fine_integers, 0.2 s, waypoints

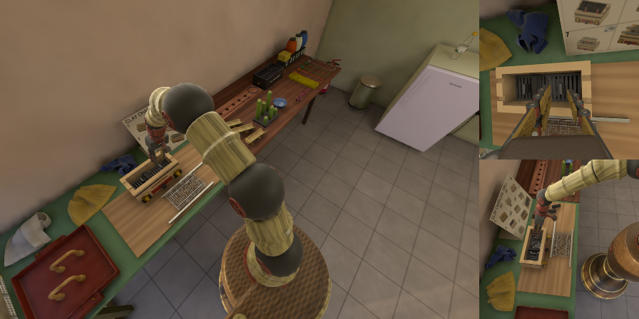R 733 87 162, 18 23 -96, 15 -97 -20, 34. Base. Camera 35 145 953, 43 -38 -82, -66 -76 0
73290,8723,16200,-29023,-1887,-2956,3432,0,0,0

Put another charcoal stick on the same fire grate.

73340,2892,15709,-29554,-2064,-2422,3432,-6,-15,1
